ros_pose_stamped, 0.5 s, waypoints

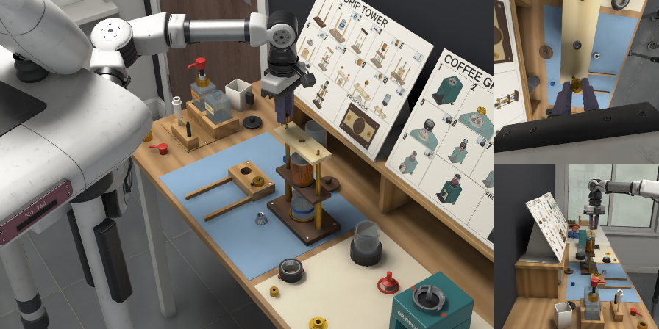R 743 -75 284, -1 -1 -100, -100 0 1, 18. Camera -439 -973 1329, 59 51 -62, 62 -78 -5
pose: {position: {x: 0.7430, y: -0.0751, z: 0.2840}, orientation: {x: 0.709, y: -0.706, z: 0.001, w: 0.005}}
gripper: {position: 0.0185}

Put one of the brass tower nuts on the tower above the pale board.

pose: {position: {x: 0.7495, y: -0.0749, z: 0.2772}, orientation: {x: 0.724, y: -0.690, z: 0.004, w: 0.003}}
gripper: {position: 0.0003}
